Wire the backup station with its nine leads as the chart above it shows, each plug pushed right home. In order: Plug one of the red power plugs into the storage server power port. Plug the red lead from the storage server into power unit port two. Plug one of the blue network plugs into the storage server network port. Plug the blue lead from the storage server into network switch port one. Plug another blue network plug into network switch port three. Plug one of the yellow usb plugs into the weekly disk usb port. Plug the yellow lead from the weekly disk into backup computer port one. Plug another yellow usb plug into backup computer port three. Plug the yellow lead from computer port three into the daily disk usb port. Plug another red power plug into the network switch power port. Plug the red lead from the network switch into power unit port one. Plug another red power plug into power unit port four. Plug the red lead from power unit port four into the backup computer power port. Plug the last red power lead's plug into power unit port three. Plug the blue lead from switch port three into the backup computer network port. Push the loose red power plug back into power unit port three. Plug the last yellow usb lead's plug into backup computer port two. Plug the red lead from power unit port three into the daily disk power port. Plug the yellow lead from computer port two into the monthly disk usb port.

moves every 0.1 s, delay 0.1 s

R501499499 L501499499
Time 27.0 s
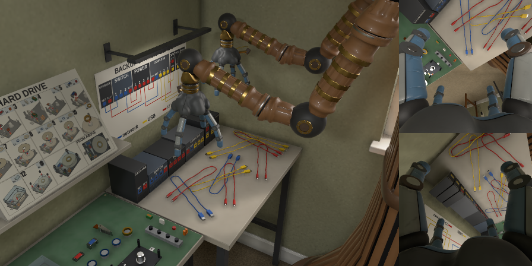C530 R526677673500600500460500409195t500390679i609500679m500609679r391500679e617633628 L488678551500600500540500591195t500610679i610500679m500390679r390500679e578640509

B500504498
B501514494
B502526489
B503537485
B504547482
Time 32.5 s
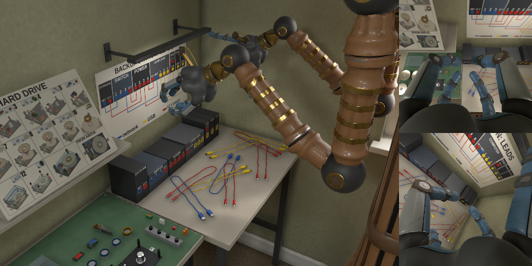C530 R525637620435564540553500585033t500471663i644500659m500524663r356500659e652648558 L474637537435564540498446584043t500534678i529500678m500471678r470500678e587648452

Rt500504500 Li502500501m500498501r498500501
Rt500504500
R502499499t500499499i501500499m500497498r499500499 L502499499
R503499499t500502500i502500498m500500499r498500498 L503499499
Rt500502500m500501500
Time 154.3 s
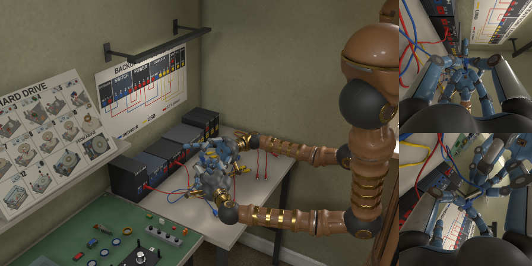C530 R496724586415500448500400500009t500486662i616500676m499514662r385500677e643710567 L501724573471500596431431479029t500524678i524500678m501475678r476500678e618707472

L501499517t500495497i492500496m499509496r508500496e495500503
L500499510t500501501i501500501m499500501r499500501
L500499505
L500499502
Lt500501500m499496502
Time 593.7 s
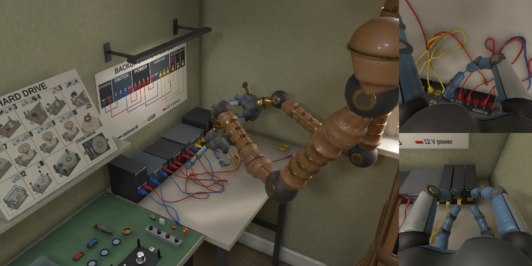C530 R532715676424546547565563543043t500469679i531500679m500531678r469500679e657711573 L518742608500598519534517408014t500517663i646500657m500483663r355500658e563698504

L502514499492499502500
L503520500489499503500
L502522500489499504500
L502523499491499504500
L502519499494499502500
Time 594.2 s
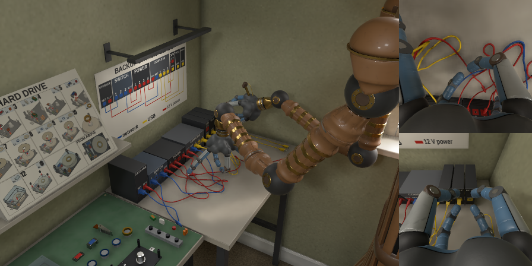C530 R532716676425546547565563543043t500469679i531500679m500531678r469500679e657711573 L518754608495600500535502406016t500518663i646500657m500482663r355500658e561694511

L501514498
R500499498 L500509499500500501500
L500506498
Lt500497500m500502500
L501504499t500496501m500504501
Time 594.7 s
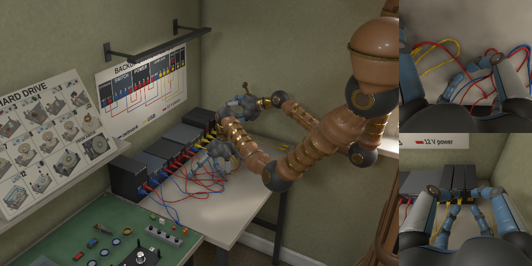C530 R532715676424546547565563543043t500469679i531500679m500531678r469500679e657711573 L518758607495600498536500407014t500517662i648500656m500483662r354500657e561694512

Lt500496501
Lt500496501m500504501
Lt500496501m500504501
Lt500496501m500504501
Lt500496501m500504501
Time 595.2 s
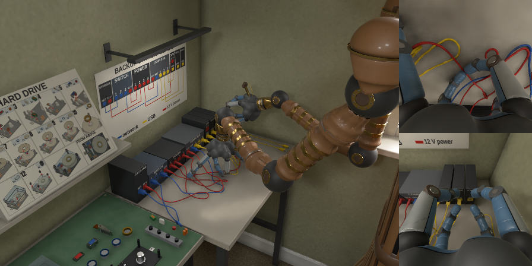C530 R532716676424546547565563543043t500469679i531500679m500531678r469500679e657711573 L518758608495600499536500407001t500509662i648500656m500489662r354500657e561694512

Lt500496501m500504501
Lt500498499i497500502m500504498
L502505498499500501500t500492494i494500505m500513491r506500505
Lt500487489i493500506m500521483r507500506
Lt500486488m500522481r508500506
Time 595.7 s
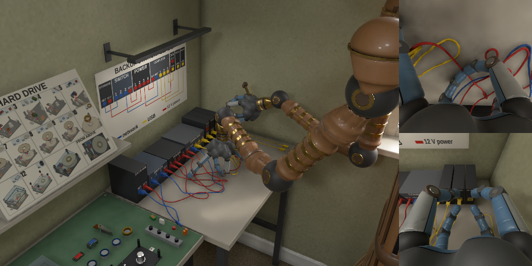C530 R532716676424546547565563543043t500469679i531500679m500531678r469500679e657711573 L518758608495600498536500407000t500506661i648500656m500492661r356500659e561694512

Lr508500506
Lr508500506
R501499499 Lr508500506
hold
Lr508500506
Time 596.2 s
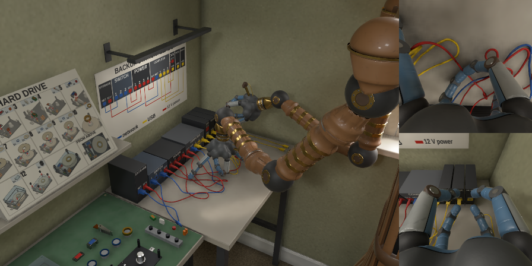C530 R532716676424546547565563543043t500469679i531500679m500531678r469500679e657711573 L518758608495600498536500407000t500506661i648500656m501492661r360499663e561694512

hold
Lr508501506
L502500498500500501500
L503497498500500500500r508501506
L504491498500500499500i493500506
L506486497501499498500i492500506r508501506
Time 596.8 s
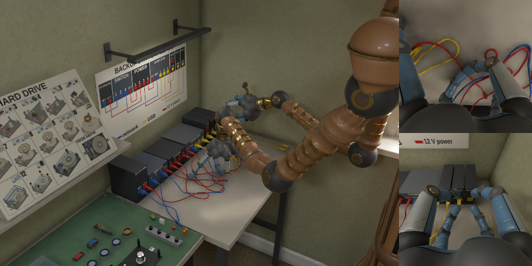C530 R532716676424546547565563543043t500469679i531500679m500531678r469500679e657711573 L519757608496600498536500407000t500506661i644500659m501492661r363499665e561694512

L511484495501498497500i492500506r508500505
L516484494501498497500i492500506r508500505
L523488492501496498500i492500505r508500505
L529491490500494499500i492500505r508500504
L533494489500493500500i492500505
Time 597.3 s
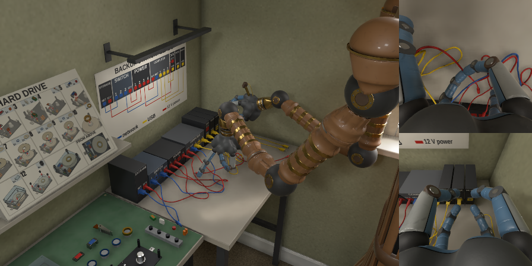C530 R532716676424546547565563543043t500469679i531500679m500531678r469500679e657711573 L528749605500600501541501409000t500506661i631500668m501492661r376500673e566698508

L535495488500492500500i492500505
L535496486500491501500i492500505r504500502
L534496486501491501500i491500504r504500502
L532494485502490502500i492500504
L528491485502489503500
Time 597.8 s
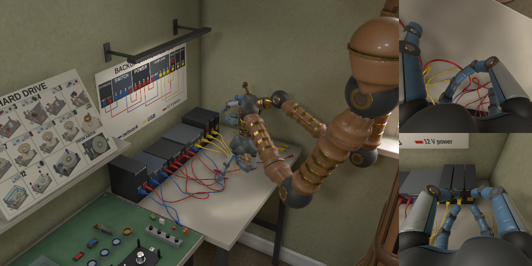C530 R532716676424546547565563543043t500469679i531500679m500531678r469500679e657711573 L547746598498600502556503417000t500506661i619500675m501492661r383500677e579704499

L521486486503490504500
L512480487504492505500
L503473487505493506500
L497469487505493507500
L494468487505494508500
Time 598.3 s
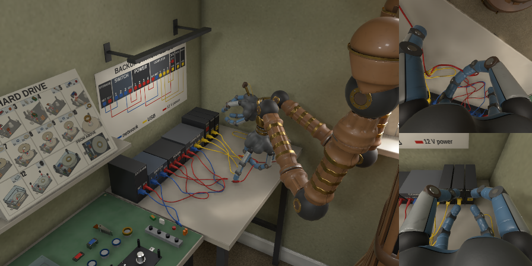C530 R532716676424546547565563543043t500469679i531500679m500531678r469500679e657711573 L554735591487599510568516429000t500506661i616500677m501492661r384500677e586708491

L491468487505495508500
L489470486505495507500
L488472485505495506500
L487473484505496506500
L487475484504496506500
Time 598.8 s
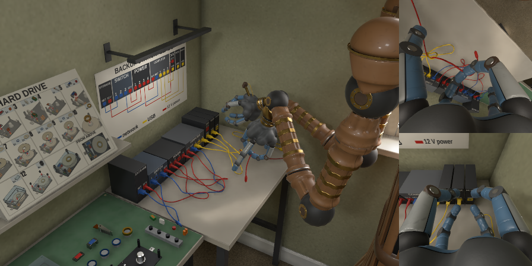C530 R532716676424546547565563543043t500469679i531500679m500531678r469500679e657711573 L548718584473595518572532438000t500506661i616500677m501492661r384500677e589709487

L488479485503497505500
L490482487503497504500
L493487490503498503500
L495491494502499502500
L498496497500499501500
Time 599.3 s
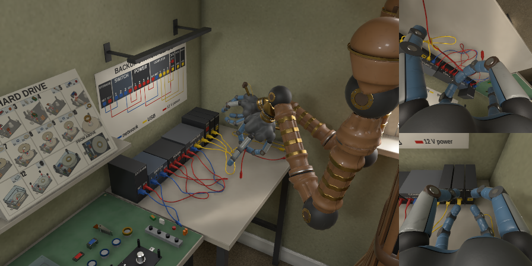C530 R532716676424546547565563543043t500469679i531500679m500531678r469500679e657711573 L542708578465591523572542444000t500506661i616500677m501492661r384500677e591710484

hold
L501499499
hold
hold
hold
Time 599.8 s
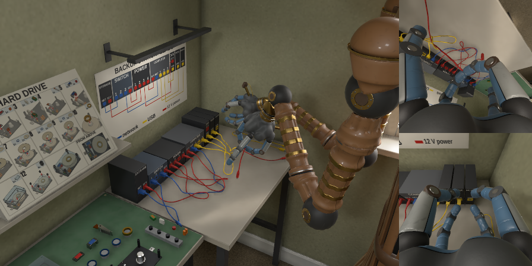C530 R532716676424546547565563543043t500469679i531500679m500531678r469500679e657711573 L541708578465591522572542445000t500506661i616500677m501492661r384500677e590710485

hold
hold
hold
hold
hold
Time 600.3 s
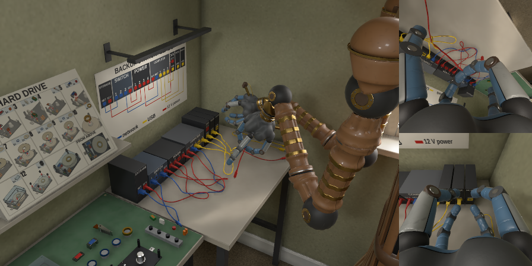C530 R532716676424546547565563543043t500469679i531500679m500531678r469500679e657711573 L541708578465591522572542445000t500506661i616500677m501492661r384500677e590710485

hold
hold
hold
hold
hold
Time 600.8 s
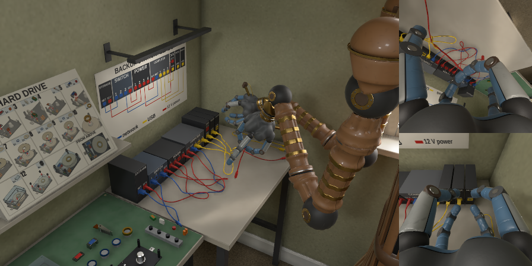C530 R532716676424546547565563543043t500469679i531500679m500531678r469500679e657711573 L541708578465591522572542445000t500506661i616500677m501492661r384500677e590710485

hold
hold
hold
hold
hold
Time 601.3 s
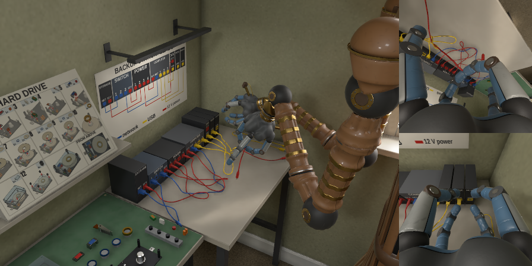C530 R532716676424546547565563543043t500469679i531500679m500531678r469500679e657711573 L541708578465591522572542445000t500506661i616500677m501492661r384500677e590710485

hold
hold
hold
hold
hold
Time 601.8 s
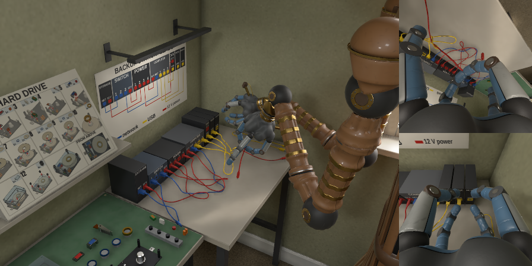C530 R532716676424546547565563543043t500469679i531500679m500531678r469500679e657711573 L541708578465591522572542445000t500506661i616500677m501492661r384500677e590710485

hold
hold
hold
hold
hold
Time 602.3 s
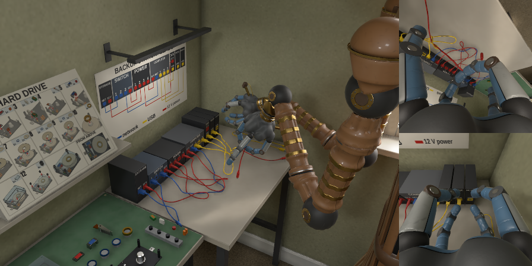C530 R532716676424546547565563543043t500469679i531500679m500531678r469500679e657711573 L541708578465591522572542445000t500506661i616500677m501492661r384500677e590710485

hold
hold
hold
hold
hold
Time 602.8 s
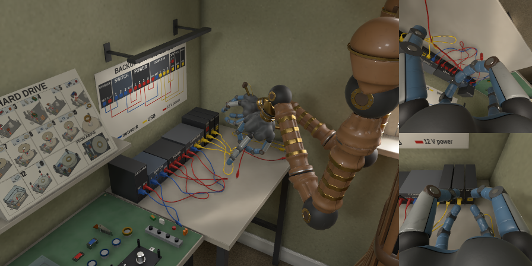C530 R532716676424546547565563543043t500469679i531500679m500531678r469500679e657711573 L541708578465591522572542445000t500506661i616500677m501492661r384500677e590710485

hold
hold
hold
hold
hold
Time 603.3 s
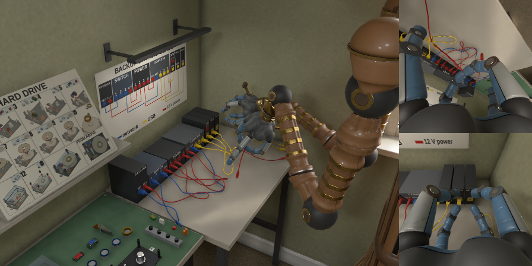C530 R532716676424546547565563543043t500469679i531500679m500531678r469500679e657711573 L541708578465591522572542445000t500506661i616500677m501492661r384500677e590710485

L501502499
L501506499500500499500
L501511500499500498500
L501516501498500497500
L500520501498500497500
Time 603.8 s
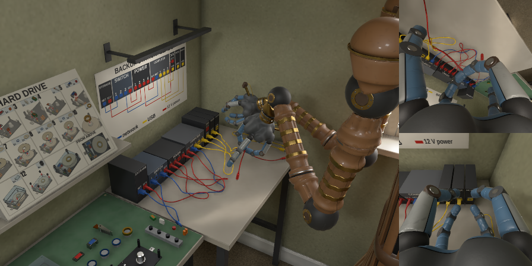C530 R532716676424546547565563543043t500469679i531500679m500531678r469500679e657711573 L541712578467592521573539444000t500506661i616500677m501492661r384500677e591710484

L498521500498500496500
L496521496498499495500
L493521491498499495500
L489521486498499495500
L486520483497498494500
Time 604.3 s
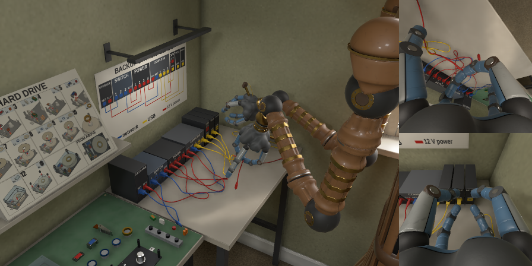C530 R532716676424546547565563543043t500469679i531500679m500531678r469500679e657711573 L539724576474595516577530443000t500506661i616500677m501492661r384500677e592710481

L485519481497497494500
L484520479497497494500
L483519477497497495500
L481518476497497495500
L480518476498497494500
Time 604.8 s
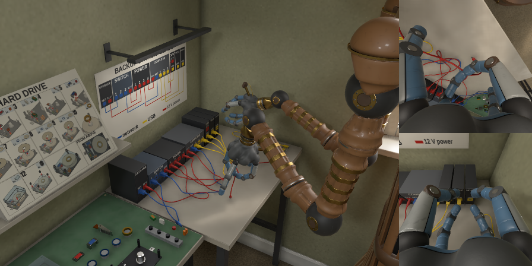C530 R532716676424546547565563543043t500469679i531500679m500531678r469500679e657711573 L530736565485598509582518446000t500506661i616500677m501492661r384500677e592711478

L481519475497497494500
L481519476497496495500
L481519477497496495500
L483518478497497495500
L484518481497497496500
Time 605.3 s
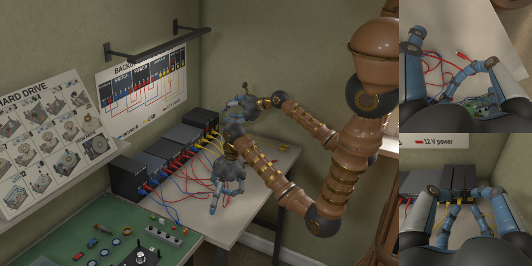C530 R532716676424546547565563543043t500469679i531500679m500531678r469500679e657711573 L519747552495600503587506451000t500506661i616500677m501492661r384500677e590710477

L487516484498497497500
L490513487499498498500
L494510491
L497506495499500500500m499520483
Lt500494493i506500497m499513488r494500497
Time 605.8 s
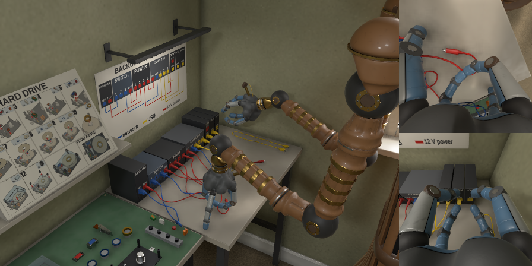C530 R532715676424546547565563543043t500469679i531500679m500531678r469500679e657711573 L514754545500600500589500454000t500506661i617500677m501492661r385500678e588710477

Lt500505499i520500488m499498497r486499493
Lt500512501i517500490m499488501r473499484
L501502499t500514503i524500484m499485503r481500488
L501500499t500513503i515500488m499486504r482500487
Lt500505501i510500492m500494502r490500491
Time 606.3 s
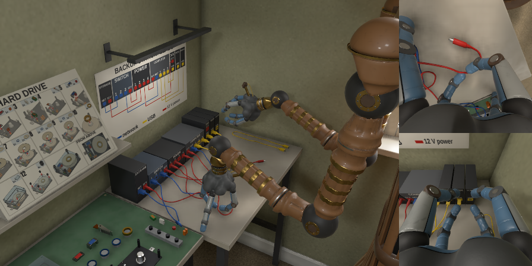C530 R531716676424546547565563543043t500469679i531500679m500531678r469500679e657711573 L513755545500600500589500454017t500519663i640500663m500482662r363500665e589710477

Lm500499501r493500494
Lt500498500i505500496m500502500
Li504500496r496500496
Lt500499500i502500498r496500496
hold
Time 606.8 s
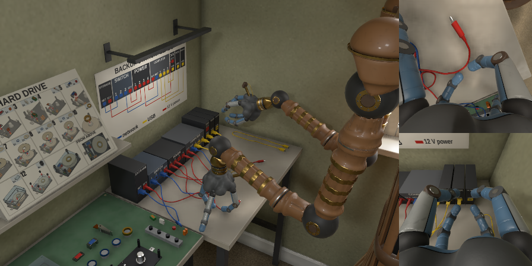C530 R532716676424546547565563543043t500469679i531500679m500531678r469500679e657711573 L513755545500600500589500454022t500521663i646500658m500479663r357500660e589710477

L501498500r497500497
L504494503501500500500r497500497
L508488507502501500500
L515480513504502500500
L521473520505504500500r497500497
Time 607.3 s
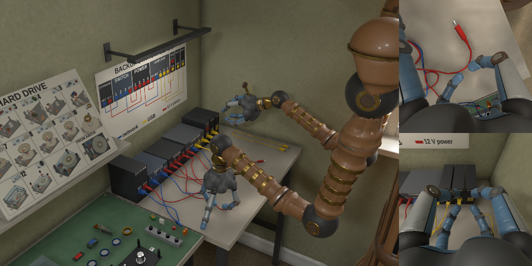C530 R532716676424546547565563543043t500469679i531500679m500531678r469500679e657711573 L516752547500600502588501453021t500521663i646500658m500479663r358500661e589710477

L528473527507508501500
L532477531508511501500
L532486531508512500500r497500497
L529495528507511500500
L521501520506508501500r497500497
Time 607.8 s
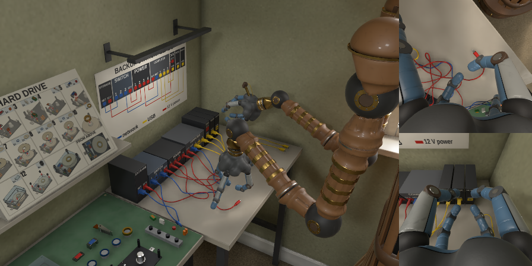C530 R532716676424546547565563543043t500469679i531500679m500531678r469500679e657711573 L532740564500599516579509439021t500521663i646500658m500479663r359500662e592711477

L514504512504506501500r497500497
L507503505r497500497
Lr497500497
L500499499501500499500r497500497
L500499499
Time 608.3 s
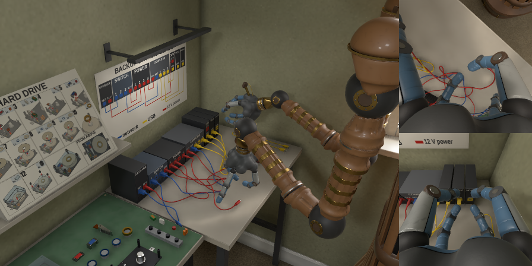C530 R532716676424546547565563543043t500469679i531500679m500531678r469500679e657711573 L537741569500598520574513434021t500521663i646500658m500479663r362500665e594711477

Lr495500496
Lr494500495
hold
L500500499r495500496
Lr495500496
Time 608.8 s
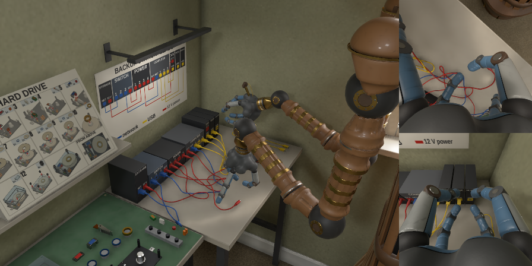C530 R532716676424546547565563543043t500469679i531500679m500531678r469500679e657711573 L537741569501598520574513434021t500521663i646500658m500479663r360500663e594711477

hold
Lr496500497
hold
hold
L498499494
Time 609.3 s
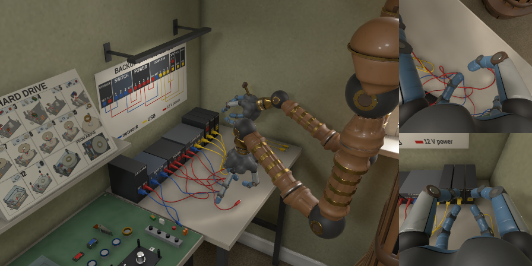C530 R532716676424546547565563543043t500469679i531500679m500531678r469500679e657711573 L537741569501598520574513434021t500521663i646500658m500479663r355500658e594711477

L495499487500499500500
L492500478
L490500471500498500500
L489499468500498500500
L488499469500498500500
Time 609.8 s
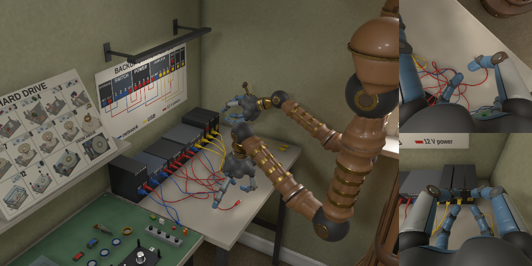C530 R532716676424546547565563543043t500469679i531500679m500531678r469500679e657711573 L532741558501598521576513436021t500521663i646500658m500479663r354500657e598711472

L491500477
L494500485
L498499493
hold
L501500499
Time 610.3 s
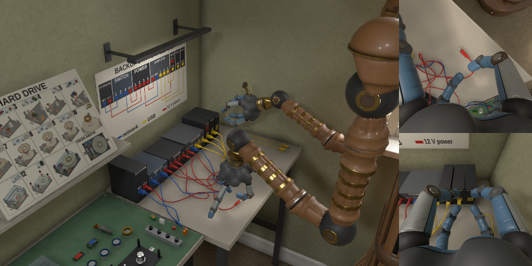C530 R532716676424546547565563543043t500469679i531500679m500531678r469500679e657711573 L529741550501598521576513437021t500521663i646500658m500479663r354500657e600712470

L501500499
L501500500499499500500
L502503502497499500500
L504507504495500501500
L507513507491499502500
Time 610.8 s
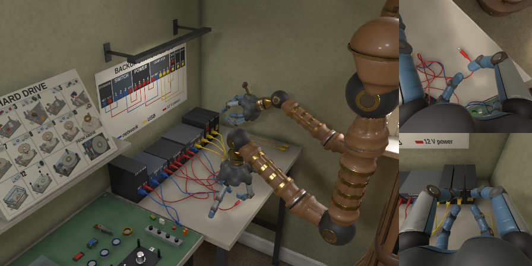C530 R532716676424546547565563543043t500469679i531500679m500531678r469500679e657711573 L529743550500598517577511437021t500521663i646500658m500479663r354500657e599711471

L509519510488498502500
L508523511487499502500
L508524510488499502500
L506520506493499502500
L503516502497500501500
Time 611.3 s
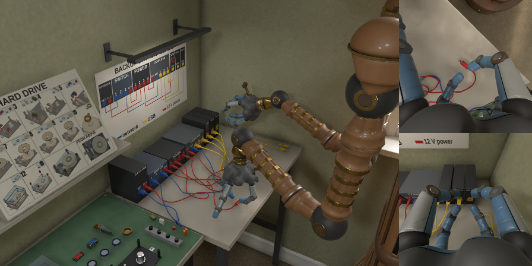C530 R532716676425546547565563543043t500469679i531500679m500531678r469500679e657711573 L533754555497600496578500438021t500521663i646500658m500479663r354500657e595711476

L502511500
L501507499t500497500m500503500
Lt500495500m500505500
hold
Lt500496501m500504501
